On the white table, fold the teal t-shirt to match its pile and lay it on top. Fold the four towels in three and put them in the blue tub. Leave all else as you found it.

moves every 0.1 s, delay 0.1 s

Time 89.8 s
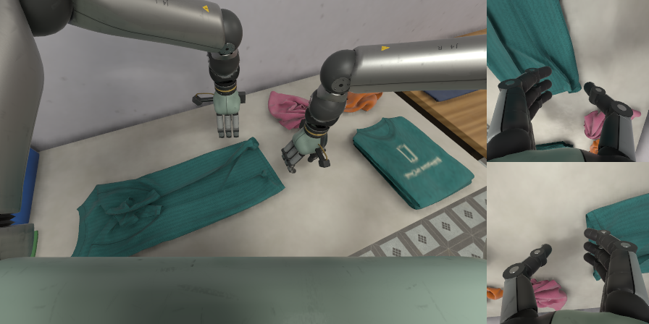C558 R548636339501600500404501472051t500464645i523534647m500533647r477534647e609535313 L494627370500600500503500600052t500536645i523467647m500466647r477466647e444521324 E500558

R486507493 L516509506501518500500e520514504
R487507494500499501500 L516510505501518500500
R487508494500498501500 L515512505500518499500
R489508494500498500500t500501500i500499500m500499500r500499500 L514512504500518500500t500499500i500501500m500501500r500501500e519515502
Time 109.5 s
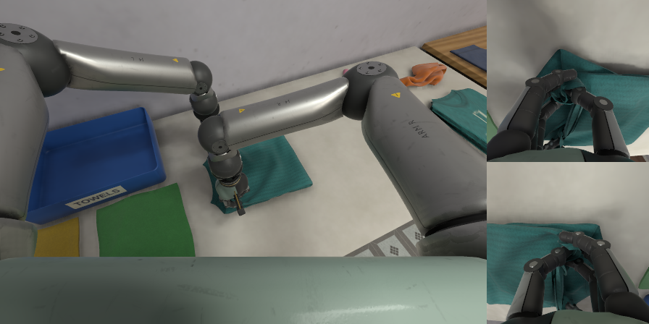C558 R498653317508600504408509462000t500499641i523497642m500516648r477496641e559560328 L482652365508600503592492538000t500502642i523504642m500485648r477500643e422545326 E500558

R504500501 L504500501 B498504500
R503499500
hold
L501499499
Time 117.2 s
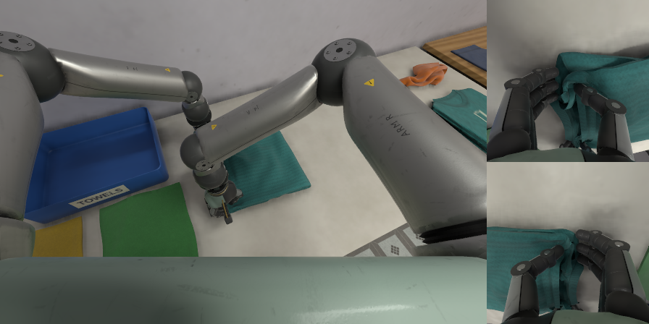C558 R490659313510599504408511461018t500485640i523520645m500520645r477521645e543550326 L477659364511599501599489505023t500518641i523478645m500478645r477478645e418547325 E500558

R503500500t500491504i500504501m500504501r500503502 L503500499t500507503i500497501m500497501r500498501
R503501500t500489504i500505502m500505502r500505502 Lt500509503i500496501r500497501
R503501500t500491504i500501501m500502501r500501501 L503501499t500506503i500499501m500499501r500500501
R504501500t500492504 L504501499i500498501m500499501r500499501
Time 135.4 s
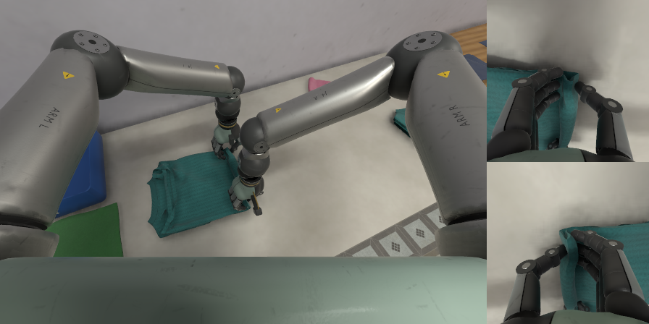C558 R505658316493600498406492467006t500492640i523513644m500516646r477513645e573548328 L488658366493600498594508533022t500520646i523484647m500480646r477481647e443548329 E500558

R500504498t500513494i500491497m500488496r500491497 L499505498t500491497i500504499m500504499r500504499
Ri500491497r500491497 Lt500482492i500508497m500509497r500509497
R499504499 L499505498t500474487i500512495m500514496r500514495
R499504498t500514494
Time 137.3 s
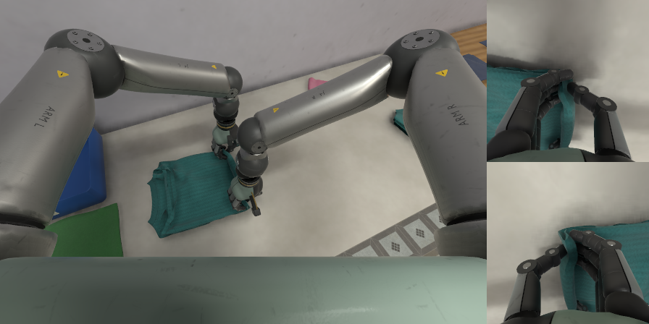C558 R504656315493600498406493467006t500492641i523511645m500516646r477512645e571547328 L487657365493600498594507532006t500506642i523499642m500483646r477490645e440547328 E500558

R496477496501500499500m500486495e495485499 L496477497t500484491
R496474496501500498500i500491497r500490496e495483499 L496473498
R496473496t500516492 L495472497500499499500m500515495
R495470497500500499500i500491497 L495470498m500516495r500509497
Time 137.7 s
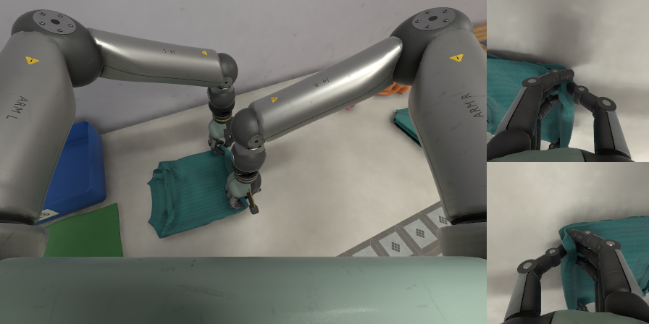C558 R503645314495600499406495467006t500492641i523511645m500516647r477511645e569539327 L486645364495600499594505533006t500506641i523500642m500483646r477490645e434539327 E500558

R494470497500500499500m500485495r500490496 L494470497500500499500
R494469497i500490496 L494469496
R493468496500500499500 L493468496500500499500t500484491i500501499
R493468495m500485494e495477495 L493468496
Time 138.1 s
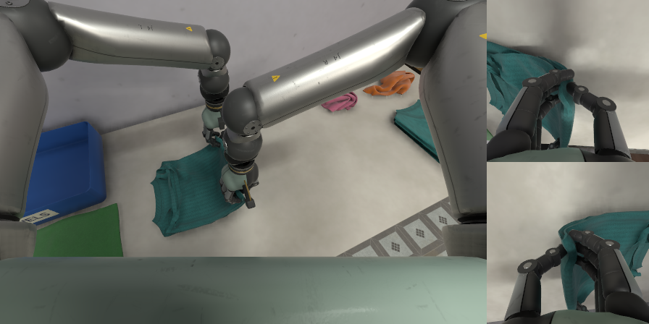C558 R500632313496600499406496467006t500492641i523510645m500516647r477511645e568530326 L483632363497600499594504533006t500506641i523500642m500483646r477491645e428531325 E500558

R493468495501500499500 L493467496500500499500
R493469495 L492469495i500501500e491479492
R492470495500500499500 L492470496501500499500e494471489
R493471495500500498500 L493471496
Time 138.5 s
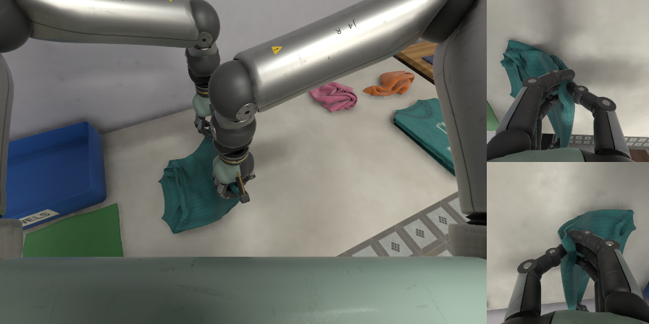C558 R497619312497600500406497467006t500492642i523510645m500516647r477511645e566521323 L479619362498600500594502533006t500506642i523501642m500483646r477490645e424521321 E500558

R493473495e493476491 L493472496500500499500
R493475496500500499500e494472488 L493475496
R494477497e495477489 L494477496r500509496e496483491
R495480496500500499500t500517491 L495480497500500499500e499480490
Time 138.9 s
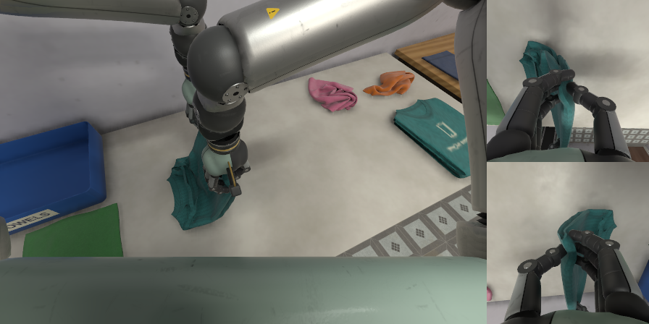C558 R494607310499600500406499467006t500491642i523510645m500516647r477511645e563510319 L476608360499600500595501533006t500506642i523501642m500483646r477490645e421513317 E500558

R496483496 L496483498
R498490497 L498490498
L500496498
R501500500
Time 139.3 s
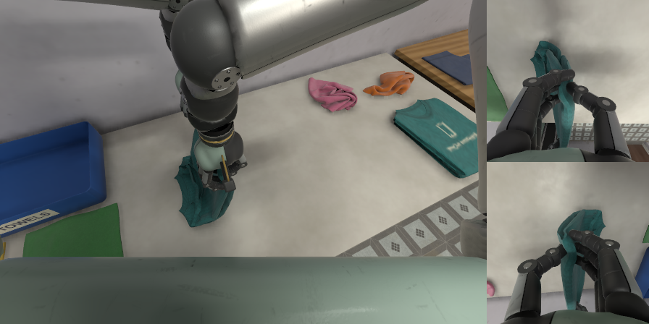C558 R492603310500600500406500467006t500492642i523510645m500516647r477511645e562507317 L475603360500600500594500533006t500506642i523501642m500483646r477491645e419509314 E500558

hold
hold
hold
R501499498
L501499499
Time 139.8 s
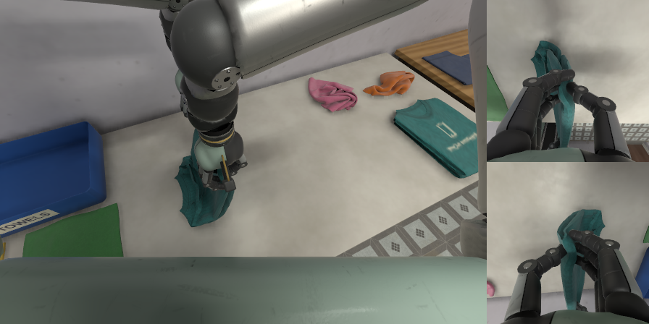C558 R492603310500600500406500467006t500492642i523510645m500516647r477511645e562507317 L475603360500600500595500533006t500506642i523501642m500483646r477491645e419509314 E500558

hold
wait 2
R501496498 L500496499
R501492498 L500492499
R500490498 L500490499
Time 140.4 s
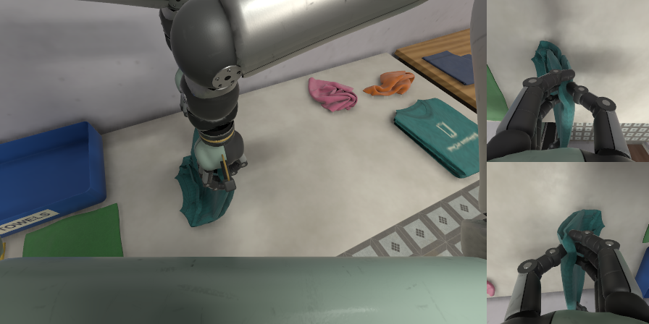C558 R492602310500600500406500467006t500492642i523510645m500516647r477511645e563506317 L475602360500600500595500533006t500506642i523501642m500483646r477491645e420508314 E500558

R500490499 L500489499
R500489499 L500489499
R500488499 L500488499
R500488499e501490494 L501487500
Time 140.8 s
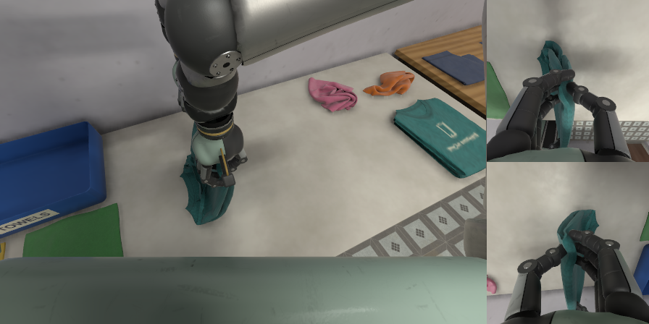C558 R492597310500600500406500467006t500492642i523510645m500516647r477511645e563504315 L475597360500600500595500533006t500506642i523501642m500483646r477491645e419506313 E500558

R501487499e501487491 L501486500
R502486500501499499500e501486490 L499486499500499499500e501492495
R503486500501498499500e501486490 L498486499501497499500e500490493
R504485501500496499500e502487491 L497485499501496499500e499488492
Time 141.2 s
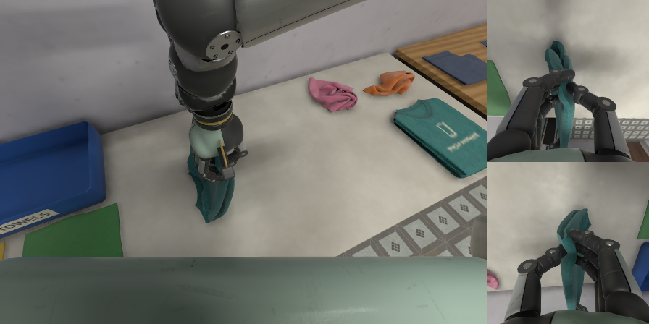C558 R493591310501600501406501466006t500491642i523510645m500516647r477511645e564498311 L474591360501600500594499535006t500506642i523501642m500483646r477491645e419502310 E500558

R505485502500495498500 L496485499501495498500e497491493
R506484503501494498500 L496484499501494497500
R507484504502493497500 L495484499501493497500
R508484504502493497500r500490496e500483485 L495483499501492497500
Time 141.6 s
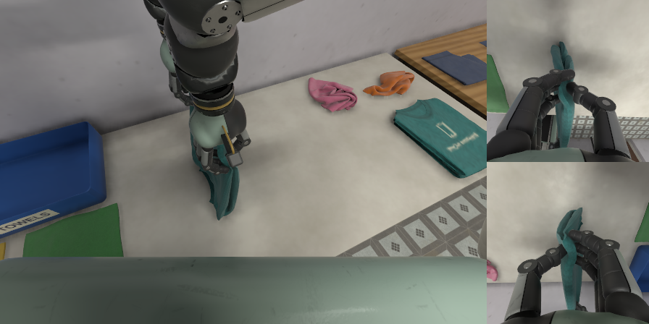C558 R495585312504600502410505457006t500492642i523510645m500515647r477511645e564493307 L472585360504600502590495543006t500506641i523501642m500483647r477491645e416499306 E500558

R508484505502492497500e500479480 L495483498502492497500
R510483506502491497500e500481481 L495482498502491497500t500484491
R510483507502491496500 L495483498502490497500
R511483509502490496500 L496483499502490497500
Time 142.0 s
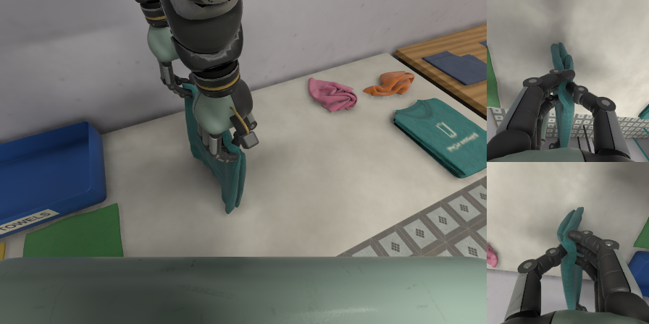C558 R499578316509599506416510446005t500492642i523509645m500515647r477510645e565485299 L470578360509599506583490554005t500505641i523501642m500482647r477490645e410498303 E500558

R512484510503490497500 L496484499503490497500i500501500m500517494e492494490
R513484510503489497500 L497484499503489496500t500484491e493491487
R514484511503489496500 L498484498503489496500e493493488
R514484512504489496500 L498484498503489497500
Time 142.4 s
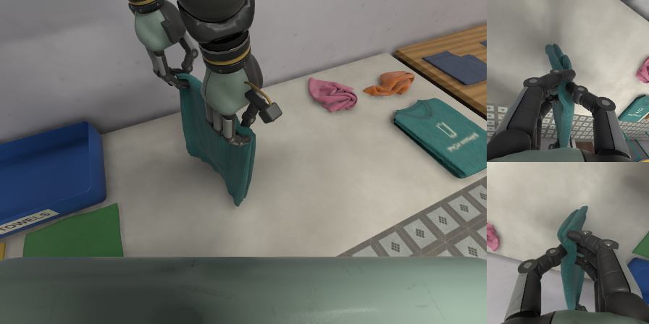C558 R504571321513599511427517434005t500492641i523508644m500515647r477510645e566480293 L468571360513598512573483566005t500505641i523502642m500482647r477490645e406495297 E500558

R513485514504489497500 L498485499503488497500
R514486515504489497500 L499486499504488497500
R515487516504488496500 L501486500504488497500r500510496
R515488516505488497500 L502487499504488497500
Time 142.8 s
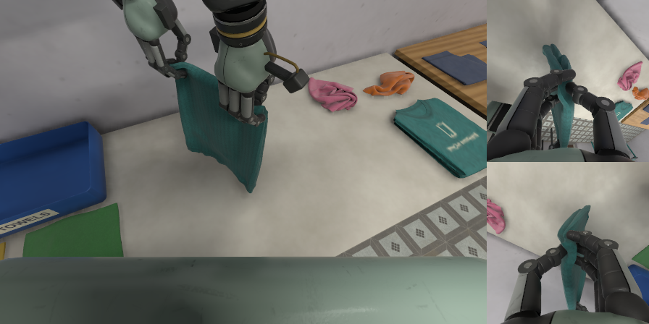C558 R510565328515597519441524423005t500492641i523507644m500515647r477510645e568477288 L468565361515597519559476577005t500505641i523502642m500482647r477490645e403494294 E500558

R515488517505488497500 L502488499504488497500
R515489517505488497500 L503489499504488497500
R514490518505488498500 L504489499505489498500m500518494
R515491519505489498500 L504491500505489498500
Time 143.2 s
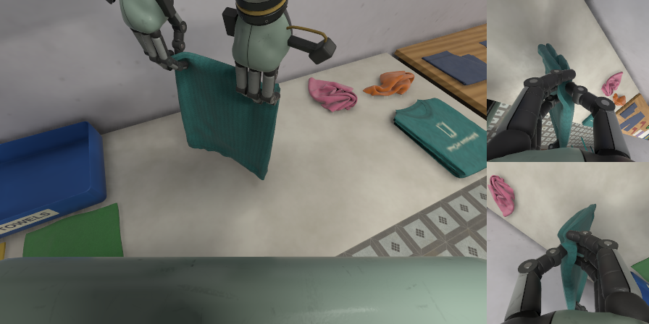C558 R516560336515595528457532416005t500492641i523507644m500515647r477510645e573475285 L469560361515595528543468584005t500504641i523502642m500482647r477490645e401494292 E500558

R515492519505489498500e510498494 L505492500504488498500
R514493519505489498500e511499496 L506493499504488499500
R513493518505489499500e514503502 L506493499505489499500
R513494517504490499500e516506504 L507494500505490499500
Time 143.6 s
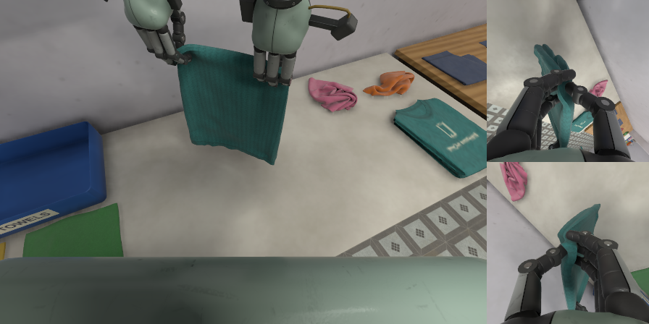C558 R522557345512592537472539412005t500492641i523506644m500515647r477510645e578475284 L471558361511592537527461588005t500504641i523502642m500482647r477490645e402492291 E500558

R512495517504490499500e514505502 L507495500504490499500e510491497
R511495517505490499500 L507495500504490499500e512487494
R511495516505491499500 L507495499504491499500e511489496
R510496514504492500500r500491496 L507496498504492499500
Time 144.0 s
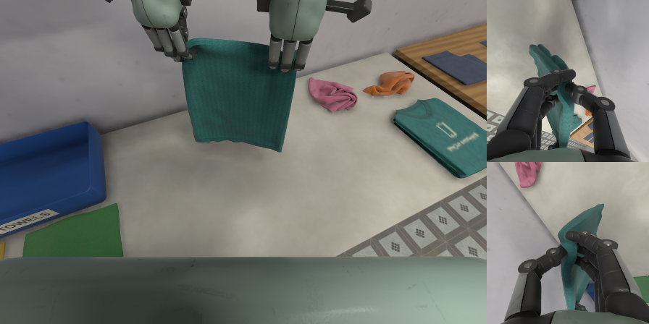C558 R526556353507590544486544411005t500492641i523506644m500515647r477509645e584477284 L473556362507590544514456589005t500504641i523502642m500482647r477490645e406488289 E500558

R509497514504492500500 L506497499504492500500
R508498514504493500500 L506497501503493500500i500501500
R507498512503494500500 L506498501502494500500
R507498510502494500500 L505498500502494500500
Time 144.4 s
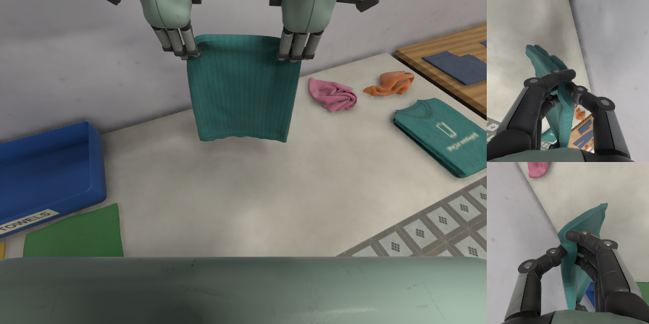C558 R530555360503588548496548413005t500492641i523506644m500515647r477509645e589479284 L476555363502588548504452588005t500504641i523503642m500482647r477490645e410486290 E500558

R506498509502495500500e510507505 L505498500503495500500
Re506506505
R501499500
R499499499501500500500
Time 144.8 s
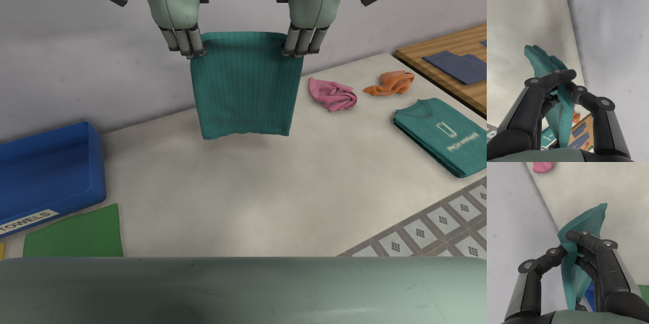C558 R531554363500587549499549413005t500492641i523506644m500515647r477509645e591481285 L477555363500586550501450586005t500504641i523503642m500482647r477490645e413485291 E500558

hold
R500499498
hold
hold
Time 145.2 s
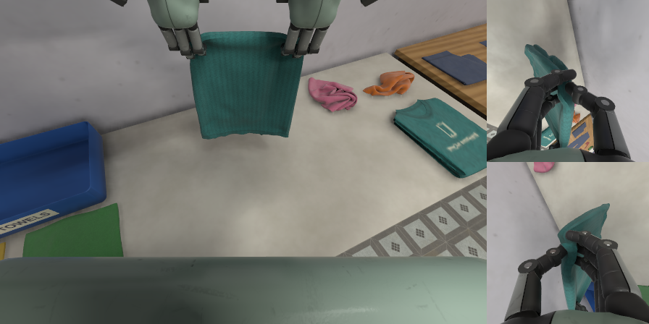C558 R531554363500587550499550413005t500492641i523506644m500515647r477509645e592481285 L477554363500586550501450586005t500504641i523503642m500482647r477490645e413485291 E500558

hold
hold
hold
hold
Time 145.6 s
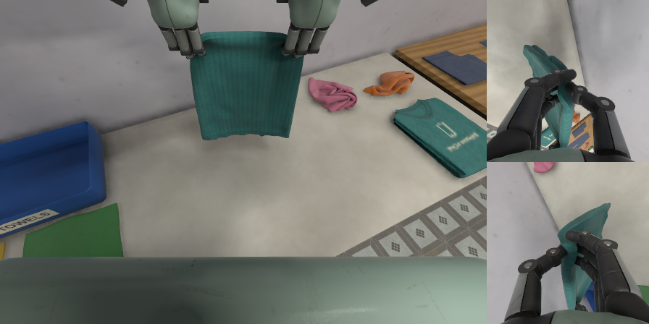C558 R531554363500587550499550413005t500492641i523506644m500515647r477509645e592481285 L477555363500586550501450586005t500504641i523503642m500482647r477490645e413485291 E500558

hold
hold
hold
hold
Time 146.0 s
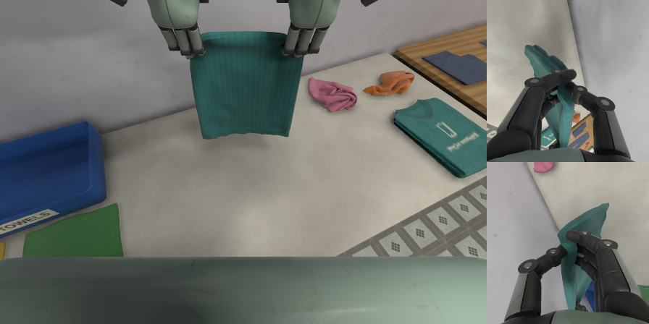C558 R531554363500587550499550413005t500492641i523506644m500515647r477509645e592481285 L477555363500586550501450586005t500504641i523503642m500482647r477490645e413485291 E500558

hold
hold
hold
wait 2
B500498500
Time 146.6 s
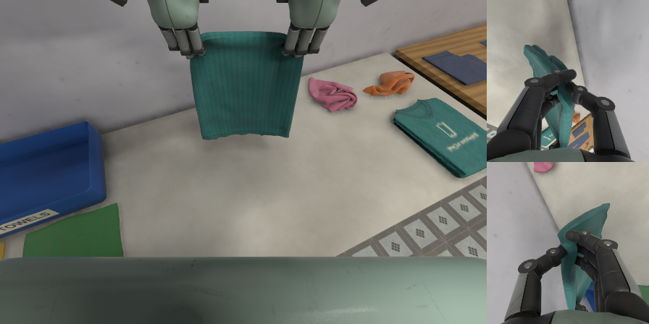C558 R531554363500587550499550413005t500492641i523506644m500515647r477509645e592481285 L477555363500586550501450586005t500504641i523503642m500482647r477490645e413485291 E500558

B499495501
B499490502
B499485503
B498481504
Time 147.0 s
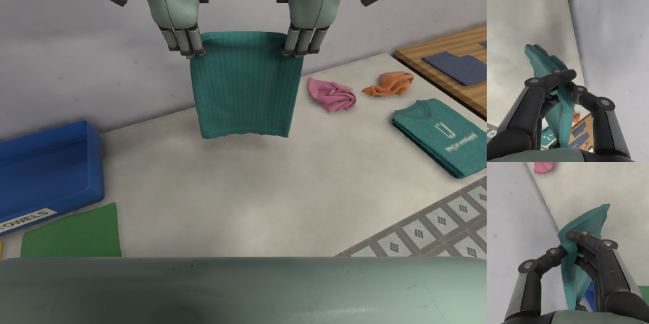C558 R531554363501587550499550413005t500492641i523506644m500515647r477509645e592481285 L477555363500586550501450586005t500504641i523503642m500482647r477490645e414485291 E500558

B497477505
B497473506
B497469507
B497465508
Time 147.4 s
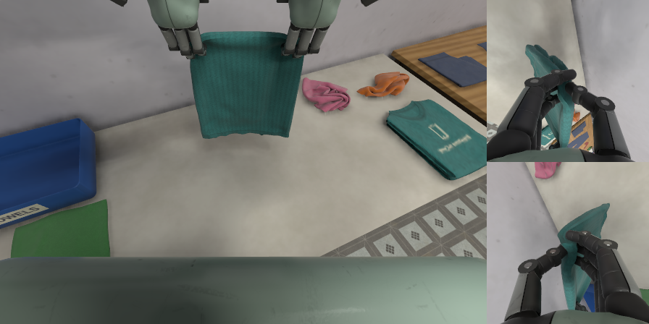C558 R531554363501587550499550413005t500492641i523506644m500515647r477509645e592481285 L477555363500586550501450586005t500504641i523503642m500482647r477490645e413485291 E500558

B496461509
B496457510
B495453510
B495450511
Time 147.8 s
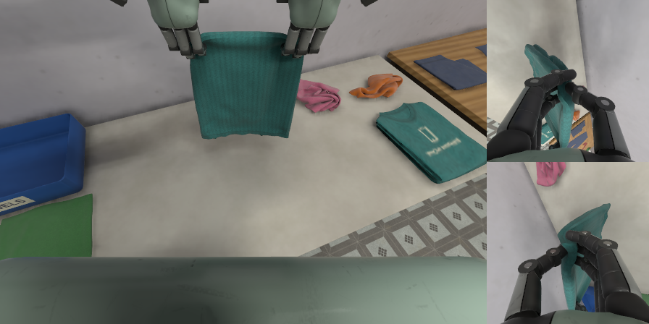C558 R531554363501587550499550413005t500492641i523506644m500515647r477509645e592481285 L477555363500586550501450586005t500504641i523503642m500482647r477490645e413485291 E500558

B495447512
B495444512
B494440513
B494438513
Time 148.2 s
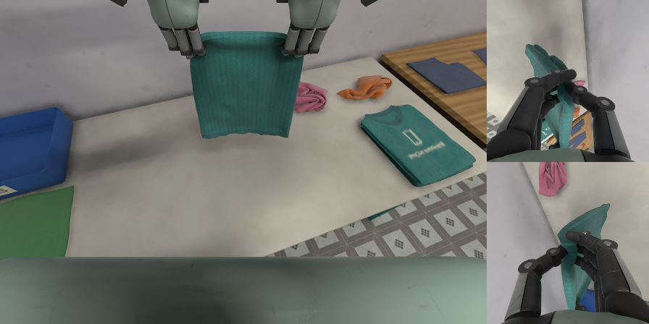C558 R531554363501587550499550413005t500492641i523506644m500515647r477509645e592481285 L477555363500586550501450586005t500504641i523503642m500482647r477490645e413485291 E500558

B494436514
B493434515
B493431515
B493430515
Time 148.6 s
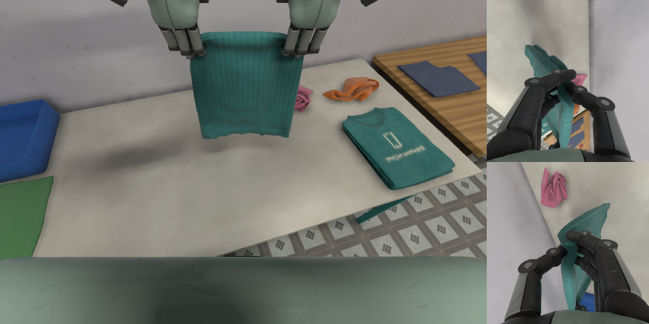C558 R531554363500587550499550413005t500492641i523506643m500515647r477509645e592481285 L477555363500586550501450586005t500504641i523503642m500482647r477490645e413485291 E500558

B494428516
B493426516
B493427516
B493425516
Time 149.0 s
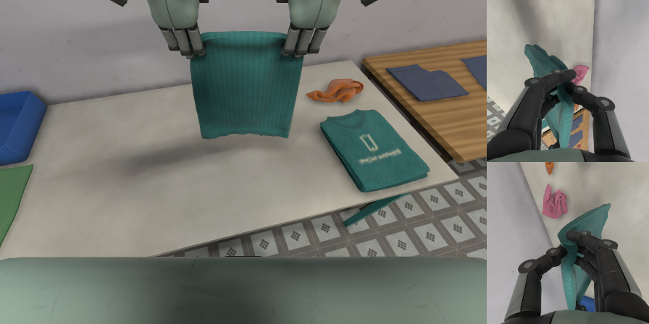C558 R531555363500587550499550413005t500492641i523506643m500515647r477509645e592481285 L477555363500587550501450587005t500504641i523503642m500482647r477490645e413485291 E500558

B493425517
B493425517
B493425516
B493426516
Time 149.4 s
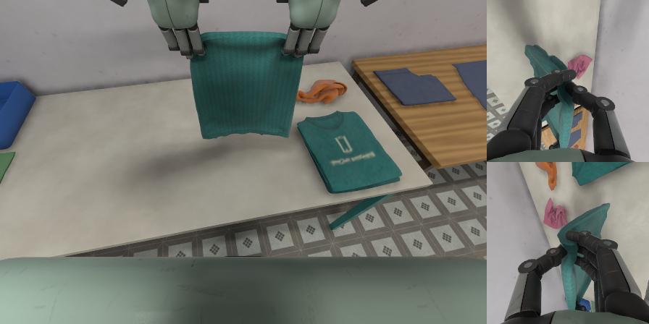C558 R531554363500587550499550413005t500493641i523506643m500515647r477509645e592481285 L477554363500586550501450586005t500504641i523503642m500482647r477490645e413485291 E500558

B493426516
B493427516
B493429516
B494430516
